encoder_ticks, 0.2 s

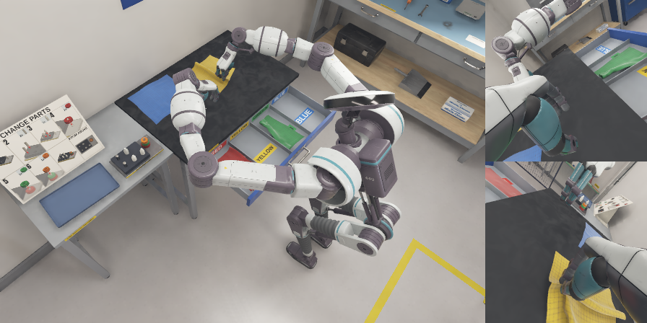R joints 125 28 -87 58 118 -70 -68, 941 -103 864, 11 0 -99, 0 100 0, 0, tips 19 50 154, 29 65 156, 5 56 152. L joints 129 43 -85 82 120 -73 -53, 815 146 936, 0 -1 -100, -1 100 -1, 57, tips 22 -19 153, 30 -97 155, 6 -97 155. Torso joints 276. Base. Camera -5 928 2158, 31 -44 -84, -75 -66 7
3471,2371,1063,2710,3395,1256,1278,0,19,50,154,29,65,156,5,56,152,3519,2540,1076,2986,3418,1219,1445,57,22,-19,153,30,-97,155,6,-97,155,276,0,0,2048

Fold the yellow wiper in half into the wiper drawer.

3471,2396,1061,2760,3398,1257,1305,0,25,82,140,29,41,145,7,51,150,3519,2540,1076,2986,3417,1219,1445,58,22,-19,153,30,-97,155,6,-97,155,276,0,0,2048
